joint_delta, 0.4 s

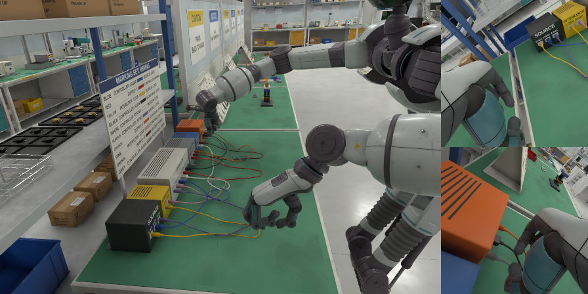R joints 100 43 -103 76 62 -97 136, 784 -420 67, -1 0 -100, -14 -99 1, 7, tips 25 38 134, 26 77 135, 9 55 93. L joints 120 103 -113 132 51 -56 50, 489 497 186, 0 1 -100, -99 -17 0, 10, tips 24 -37 133, 26 -80 135, 8 -54 93. Torso joints 510. Base. Camera 508 1109 675, 14 -90 -40, -99 -13 -5

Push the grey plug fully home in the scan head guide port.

R491480504462497514488500t500500500i500500500m500500499 L500499500499500500500501t500500500i500500501m500500500 B500500500
